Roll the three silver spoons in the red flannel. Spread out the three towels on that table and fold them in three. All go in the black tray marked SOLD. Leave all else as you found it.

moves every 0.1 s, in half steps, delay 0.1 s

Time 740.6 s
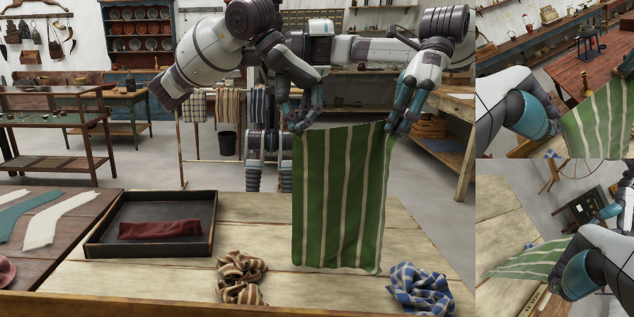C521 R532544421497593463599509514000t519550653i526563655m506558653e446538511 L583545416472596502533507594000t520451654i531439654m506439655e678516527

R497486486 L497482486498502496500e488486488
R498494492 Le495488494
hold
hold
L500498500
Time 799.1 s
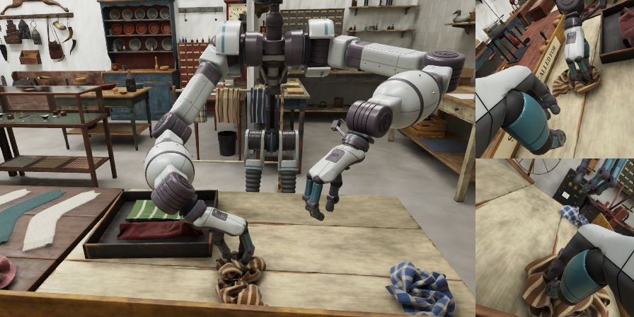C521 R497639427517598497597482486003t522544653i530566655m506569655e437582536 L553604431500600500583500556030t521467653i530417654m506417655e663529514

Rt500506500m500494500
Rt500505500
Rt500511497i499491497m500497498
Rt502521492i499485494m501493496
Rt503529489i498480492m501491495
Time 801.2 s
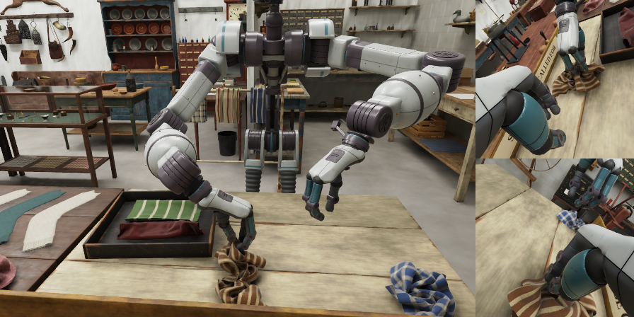C521 R499625428512599498598488486000t520549653i532562655m505562654e433578535 L553604431500600500583500556030t521467653i530417654m506417655e663529514

R505470502
R504476503501500502500
R503480501501500502500
hold
hold
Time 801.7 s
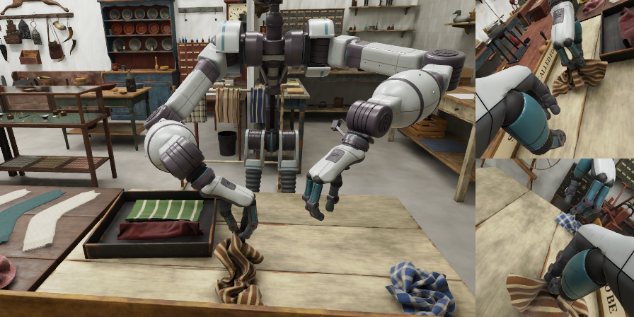C521 R500618428509600498599491486000t520549653i532562655m505562654e432575533 L553604431500600500583500556030t521467653i530417654m506417655e662528514

hold
hold
hold
hold
R505490502501500502500 L506496508497502499500
R511478504 L511492514495504498500
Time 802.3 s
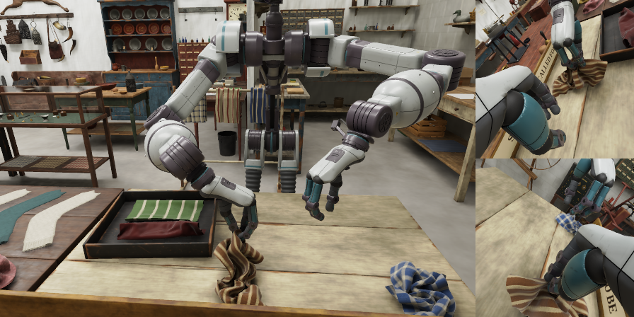C521 R500618428509600499599491486000t520549653i532562655m505562654e432575533 L553604431500600499583500556030t521467653i530417654m506417655e662528514

R513466505500500504500 L515490522493506499500
R513464505 L519490524490508498500
R515460504500500504500 L517488525490510498500
R516458506502498504500 L519488524490510498500
R518456505502500504500 L520488528488510499500
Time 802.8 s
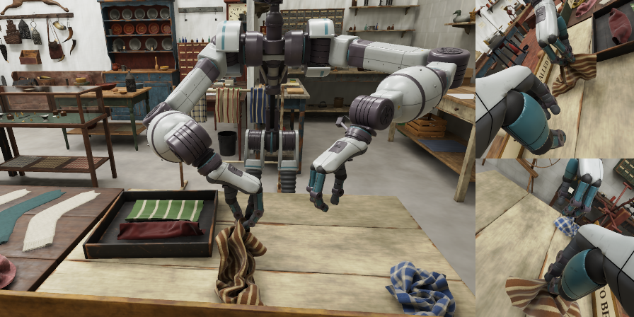C521 R504609429505600499599494486000t520549653i532562655m505562654e431572532 L558601436501600491587503549030t521467653i530417654m506417655e669527519

R519458506500500504500 L522488532488510499500
R521454506500500504500 L523486533488510497500
R521452506502500504500 L525484532488510497500
R521454507502500504500 L526484534488512497500e535486536
R521458506e500476487 L526486534488512497500
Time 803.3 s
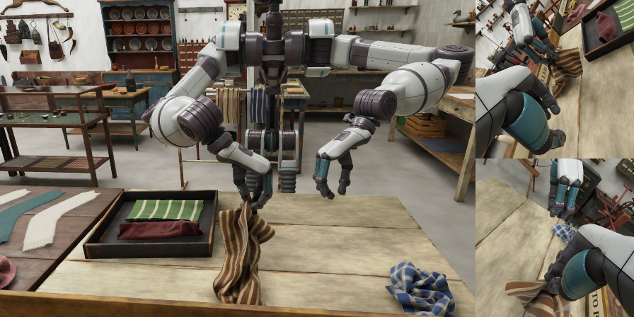C521 R509597431502600500599498486000t520549653i532562655m505562654e432567528 L564597444501598479591507540030t521467653i530417654m506417655e678525528

R521460506501500502500 L524484535486512498500
R520462508 L526484536486512498500
R522468509 L526486536488512497500
R526468507498502501500 L526484534488512497500
R531468509496502500500 L526484534486512498500
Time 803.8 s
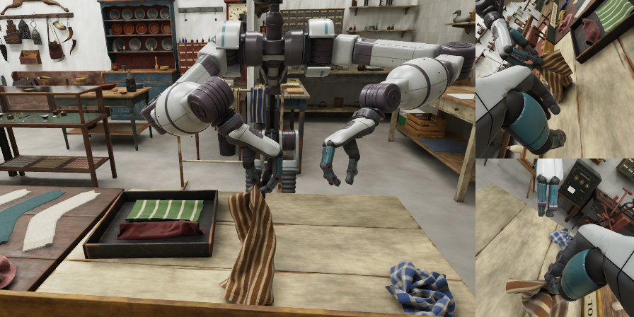C521 R515586433500600500599500486000t520549653i532562655m505562654e433563525 L571592453500594465595510528030t521467653i530417654m506417655e688523539

R532468511496504500500 L526486534486512498500
R535468512496506500500 L526486534488512497500
R536468514494506501500 L525486532488512497500
R538470515493506499500 L524488531488510499500
R537470513493506499500 L523488529490510498500
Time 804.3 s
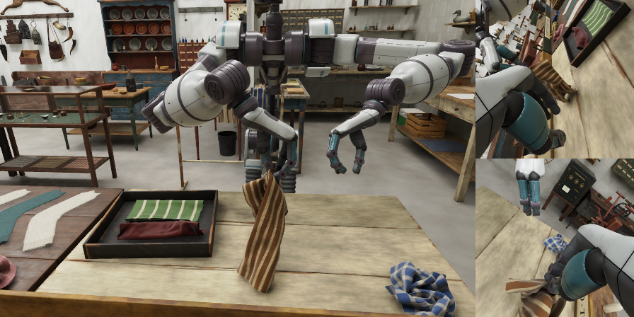C521 R524578436500600495598499481000t520549653i532562655m505562654e434561524 L578588462498588453598511516030t521467653i530417654m506417655e696521552

R536472514493506499500 L520488528490510498500
R533474513493508499500 L519490524490508498500
R532478511494508501500 L516492523492508497500
R529480510494506501500 L514492520492508497500
R524482508494504501500 L515492517493506499500
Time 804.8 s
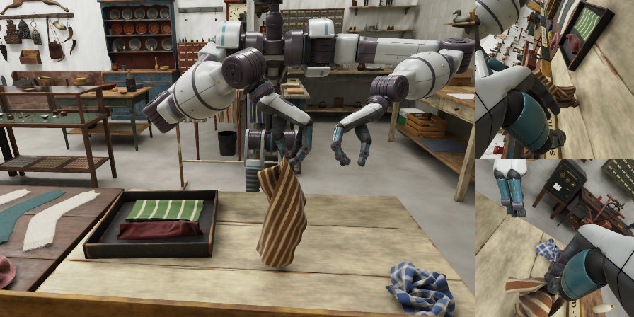C521 R533571439499599488597498474000t520549653i532562655m505562654e435560523 L583585468495584445599510507030t521467653i530417654m506417655e701520562

R517488507496504500500 L511496514496504500500
R509492505 L506496508497502499500
R503498501
R499500498
hold
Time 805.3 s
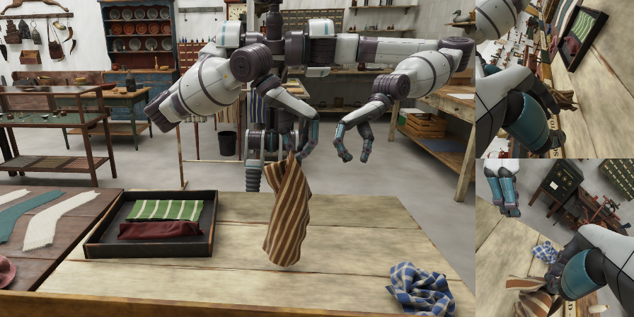C521 R537568440499599486596497472000t520549653i532562655m505562654e436560522 L585584471494582443599510504030t521467653i530417654m506417655e703519567

hold
hold
hold
hold
hold
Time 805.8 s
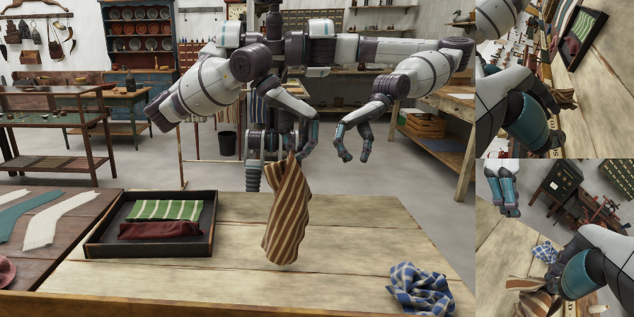C521 R537568440499599486596497472000t520549653i532562655m505562654e436560522 L585584471494582443599510504030t521467653i530417654m506417655e703519567

hold
hold
hold
hold
hold
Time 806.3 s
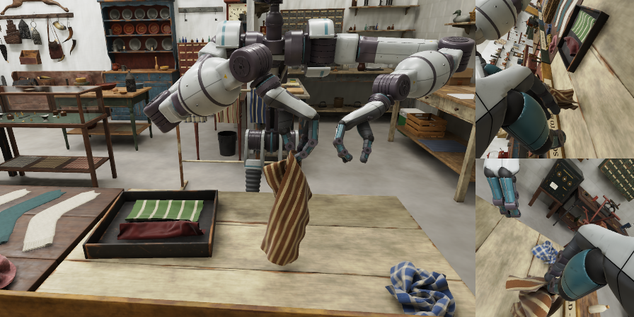C521 R537568440499599486596497472000t520549653i532562655m505562654e436560522 L585584471494582443599510504030t521467653i530417654m506417655e703519567

hold
hold
hold
hold
hold
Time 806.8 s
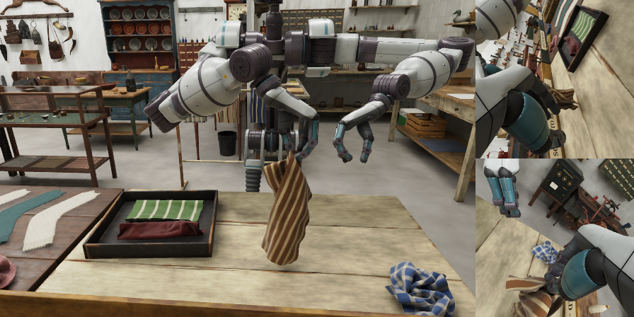C521 R537568440499599486596497472000t520549653i532562655m505562654e436560522 L585584471494582443599510504030t521467653i530417654m506417655e703519567

hold
L499500498501500502500
R500498500 L500504496504498505500
R500496500 L500506491509494509500
R500494500 L499508489512492512500
R500494500 L498508487513490514500
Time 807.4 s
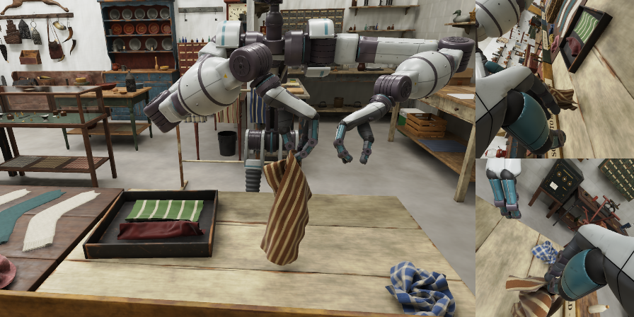C521 R537568440499599486596497472000t520549653i532562655m505562654e436560522 L585585470492583445599513506030t521467653i530417654m506417655e703519567

R500494500 L497508486514490515500
R500492500 L497508484516488514500
R500492500 L498510483517488516500
R500492500 L498512483518486518500e497496488
R500492500 L498514483520486519500e497500488
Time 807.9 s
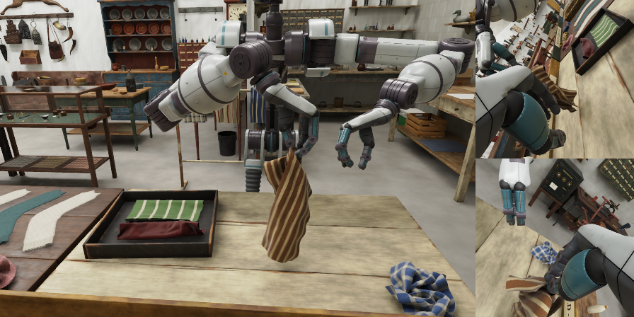C521 R536566440499599486596497472000t520549653i532562655m505562654e437559522 L584587466485589457595525519030t521467653i530417654m506417655e702521564

R500490500 L498512481520486519500e493506486
R500488500 L498514481520486519500
R500490500 L499514480519484522500
R502490499 L499516480521484521500
R502490499 L498516481521484521500
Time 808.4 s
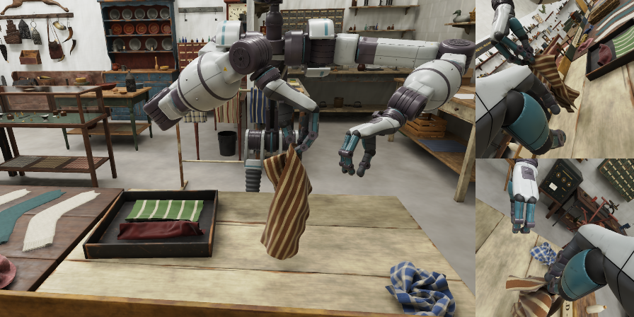C521 R536564440499599486596497472000t520549653i532562655m505562654e437558521 L583591462473592472585536538030t521467653i530417654m506417655e700522560

R500490500 L497516479522484523500
R500490500 L498518479523482524500
R500490500 L498518479523482524500
R500490500 L498516479522482523500
R500490500 L499518480524484522500
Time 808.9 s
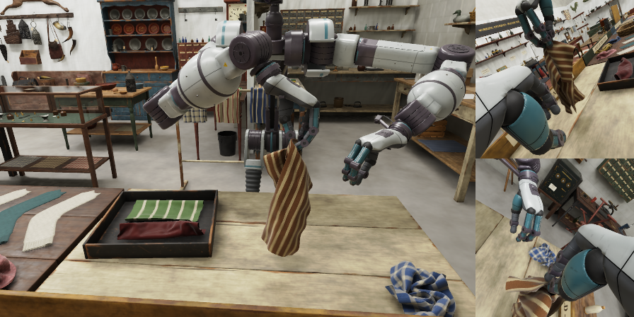C521 R537561440499599486596497472000t520549653i532562655m505562654e437556520 L581595457457589487569541559030t521467653i530417654m506417655e698527557

R500488500 L498518479524484522500
R500488500 L497520479523482524500
R500488500 L497520479523482524500
R500490500 L499518480522482523500
R500490500 L499518480521482521500
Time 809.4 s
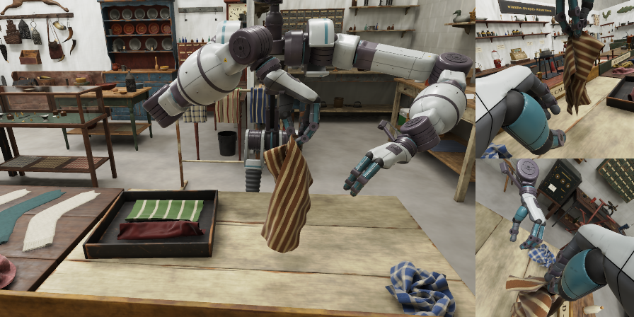C521 R537558440499599486596497472000t520549653i532562655m505562654e437555519 L580600452440580499550538578030t521467653i530417654m506417655e696535555

R500490500 L496518482521482521500
R500490500 L497518484522484523500e492540502
R500490500e496488497 L498518483521484521500e491546504
R500492500 L498520483520484519500e489544505
R500486500 L497514484519486520500e489538505
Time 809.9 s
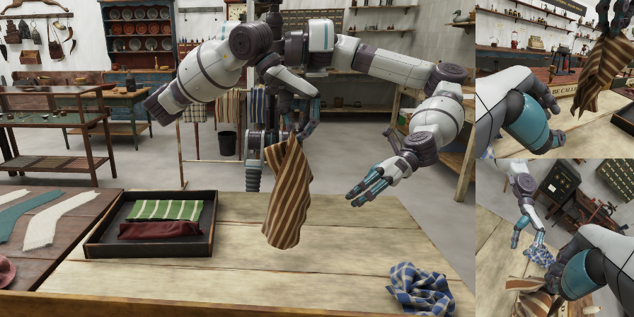C521 R537556440499599486596497472000t520549653i532562655m505562654e437553519 L579604447425566505530527592030t521467653i530417654m506417655e693544554

R500492500 L498518487519486520500e489540505
R500492500 L496516487518486518500e489538505
R500492500 L497514486517486516500e489534505
R500492500 L497512488517488516500e490532507
R500494500 L497514490516488514500e490532507
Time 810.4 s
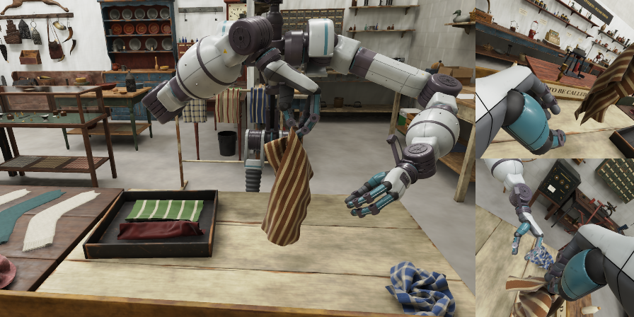C521 R537553440499599486596497472000t520549653i532562655m505562654e437551518 L577607443414551505514514598030t521467653i530417654m506417655e690554556

R500494500 L499512489513490514500e490530507
R500494500 L497510490511490513500e492528506
R500496500 L497510493510492511500e492522506
R500498500 L497510495509494509500e493518503
R500494500 L499500494504496505500e496508502
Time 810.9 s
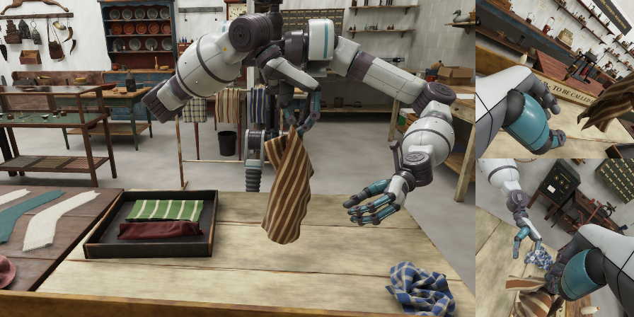C521 R537552440499599486596497472000t520549653i532562655m505562654e437550518 L576611440408539503504502600030t521467653i530417654m506417655e688562557

hold
L500500500
hold
hold
hold
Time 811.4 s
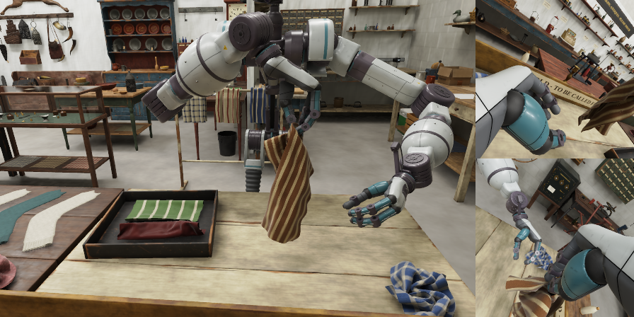C521 R537551440499599486596497472000t520549653i532562655m505562654e437550518 L576610440407538502502500600030t521467653i530417654m506417655e687563557

hold
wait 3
R500490500
R500480500
R501472502
R501470502
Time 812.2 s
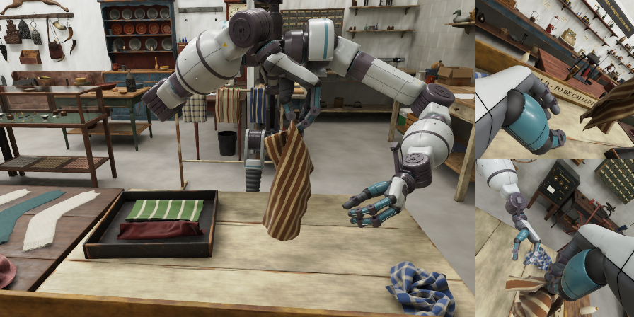C521 R537548440499599486596497472000t520549653i532562655m505562654e438549517 L576610440407538502502500600030t521467653i530417654m506417655e687563557

R500466500
R500464500
R500466500
R500468500
R500474500
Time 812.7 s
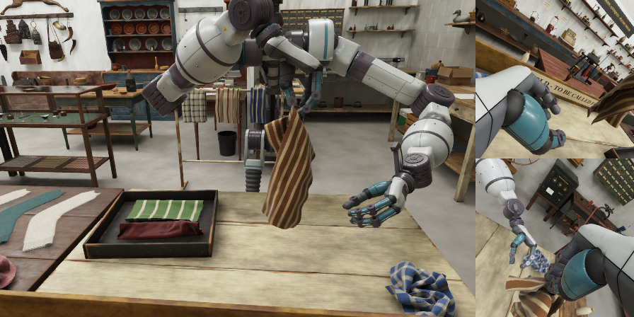C521 R537539440499599486596497473000t520549653i532562655m505562654e439544515 L576611440407538502502500600030t521467653i530417654m506417655e687563557

R502480499
hold
R500496500
hold
hold
hold
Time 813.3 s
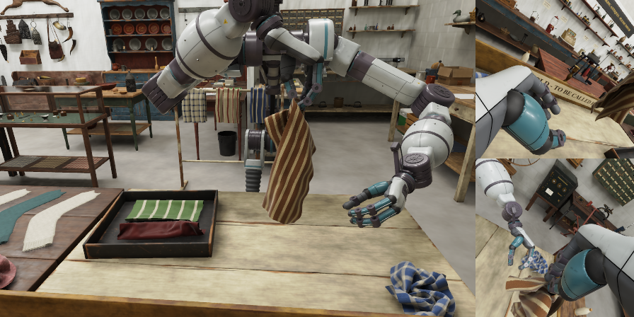C521 R537536440499599486596497472000t520549653i532562655m505562654e439542514 L576611440407538502502500600030t521467653i530417654m506417655e687563557

hold
hold
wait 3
L491500500501494502500t500499500i500499500m500501500
L481498498503486505500t500495499i500502499m500502499
L474496497503482507500t500498500i500501500m500502500e497506499
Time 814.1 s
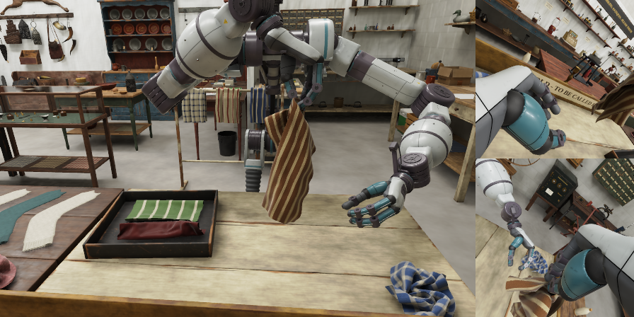C521 R537536440499599486596497472000t520549653i532562655m505562654e439541514 L575611439407537499499500600030t521467653i530416654m506417655e687563557

L473496495502480508500i500500501m500501500e497502495
L467496496503478510500t500496499i500502500m500502499
L466494494503476510500t501490498i500506499m500504499
L462494494503474512500t500501500i500502500m501500500
L460496495505474511500m500499501
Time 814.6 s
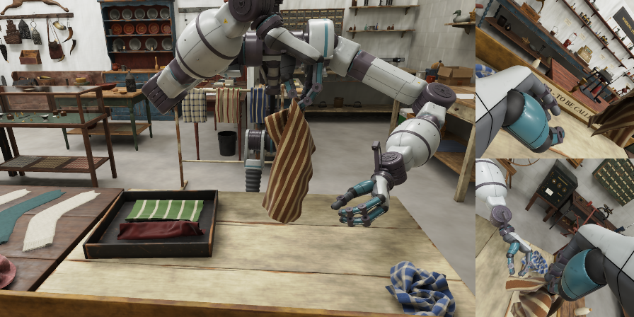C521 R537535440499599486596497472000t520549653i532562655m505562654e439542514 L567609437406529481479496598018t522459652i530421654m506421654e686562554

L462496494505472511500e480498468
L462496494503472512500t500503501i500499500e475510472
L458496496503472512500e470524475
L459496493504474509500
L459496493504476509500
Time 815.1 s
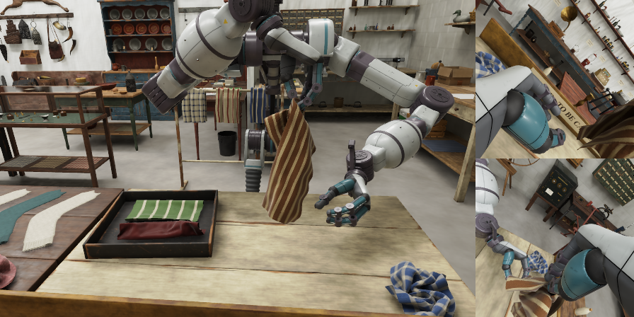C521 R537536440499599486596497472000t520549653i532562655m505562654e440541514 L556607435412520458455488589026t521465653i530419654m506419655e680564547

L463496493503476510500
L467498496503478510500
L470496497502480508500
L474496497503482507500
L479498497503486505500
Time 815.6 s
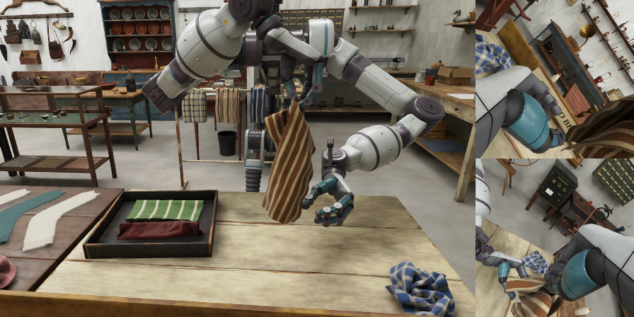C521 R537536440499599486596497472000t520549653i532562655m505562654e440541514 L548606433420515442440481577026t521465653i530419654m506419655e671572541

L489498496
hold
hold
hold
L493502495
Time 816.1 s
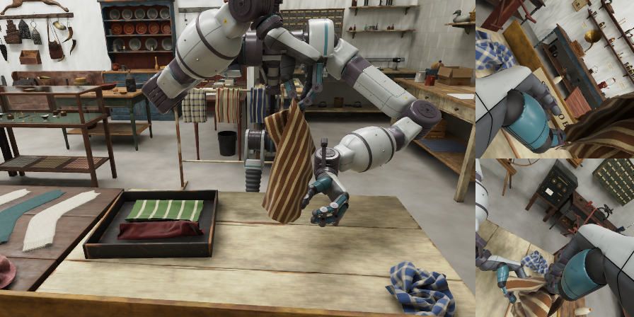C521 R537536440499599486596497472000t520549653i532562655m505562654e439542514 L546606432423514438436479574026t521465653i530419654m506419655e667575540

L488504488
L482504482
L481504480
L481504480
L482504482500498500500
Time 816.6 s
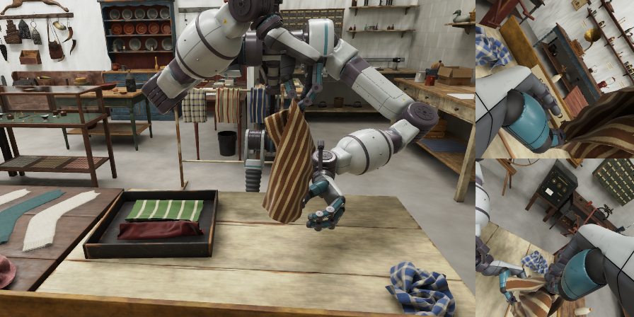C521 R537536440499599486596497472000t520549653i532562655m505562654e439542514 L542607428423514438437479575026t521465653i530419654m506419655e663577537

L481504483
L481504483
L480502485
L482502486
L485502487e485498487
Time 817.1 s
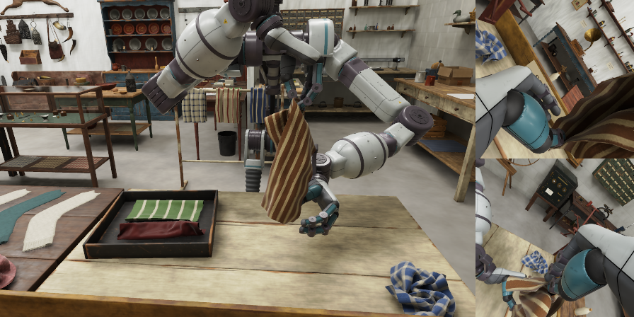C521 R537536440499599486596497472000t520549653i532562655m505562654e439541514 L537608424423514438436479574026t521465653i530419654m506419655e657579534

L488502490e488498488
L493502495
hold
hold
hold
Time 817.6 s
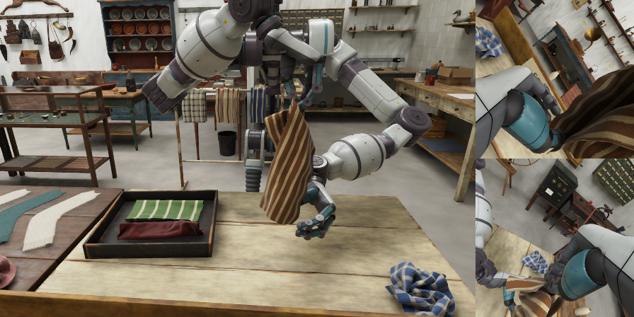C521 R537536440499599486596497472000t520549653i532562655m505562654e439542514 L535608422423514438436479574026t521465653i530419654m506419655e654579532

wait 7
Lt500498500m500501500
L499500503t500495500i500504500m500505500
L497498504t500494500
Lt500495500i500505500m500505500
L498500501t500495500i500505500m500505500
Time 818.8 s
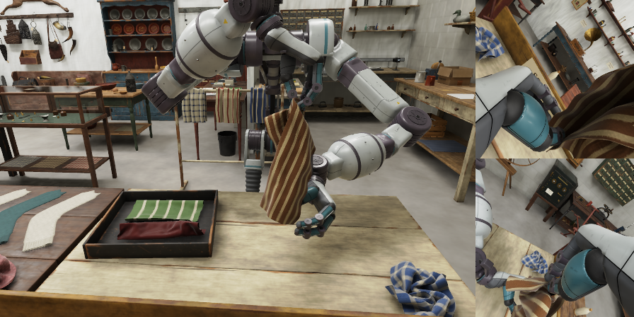C521 R537536440499599486596497472000t520549653i532562655m505562654e439542514 L534608423423514438436479574019t521462653i530422655m506423655e654579532

Lt500495500i500505500m500505500
Lt500495500i500505500m500506500
Lt500495500i500505500m500506500
Lt500495500i500505500m500506500
Lt500495500i500505500m500506500
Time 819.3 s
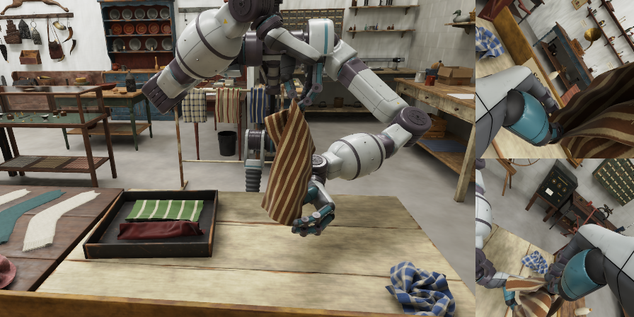C521 R537536440499599486596497472000t520549653i532562655m505562654e439541514 L534608423423514438436479574004t522454653i530429655m506431655e654579532

Lt500495500i500505500m500506500
Lt500495500i500506500m500505500
Lt500493499i500507499
Lt500493498i500505498m500503499
Lt501483495i499511496m501506497
